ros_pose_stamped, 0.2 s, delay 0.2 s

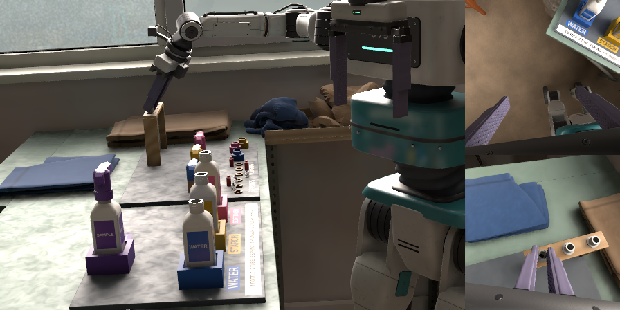R 268 -767 177, 28 -47 -84, -85 -52 0, 17. L 361 187 333, 0 0 -100, 0 -100 0, 128. Base. Camera 1236 1092 610, -53 -80 -27, -82 57 -6
right_pose: {position: {x: 0.2684, y: -0.7675, z: 0.1770}, orientation: {x: 0.836, y: -0.470, z: 0.248, w: 0.139}}
right_gripper: {position: 0.0168}
left_pose: {position: {x: 0.3610, y: 0.1871, z: 0.3330}, orientation: {x: 1.000, y: 0.001, z: 0.000, w: 0.000}}
left_gripper: {position: 0.1280}
base: {forward: 0.0000, left: 0.0000, turn_left: 0.000}

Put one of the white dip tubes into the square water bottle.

right_pose: {position: {x: 0.2685, y: -0.7675, z: 0.1890}, orientation: {x: 0.836, y: -0.470, z: 0.248, w: 0.139}}
right_gripper: {position: 0.0118}
base: {forward: -0.0001, left: 0.0000, turn_left: 0.000}
